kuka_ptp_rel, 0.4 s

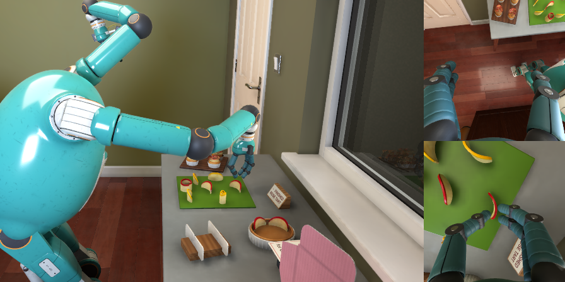R joints 93 34 -49 61 75 -95 28, 623 -93 70, -3 15 -99, 97 22 1, 12, tips 0 -15 145, 12 14 147, -12 14 147. L joints 152 24 67 119 52 115 126, 244 429 415, 35 -14 -93, -38 -92 0, 126, tips 0 75 145, 12 -74 147, -12 -74 147. Torso joints 411. Base. Camera 15 -1357 634, 35 89 -30, 94 -35 5

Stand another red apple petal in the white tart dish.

R: PTP_REL {A1 -0.02, A2 -0.74, A3 -0.17, A4 -0.82, A5 -0.36, A6 0.44, A7 -0.17}
R: GRIP(12.0)
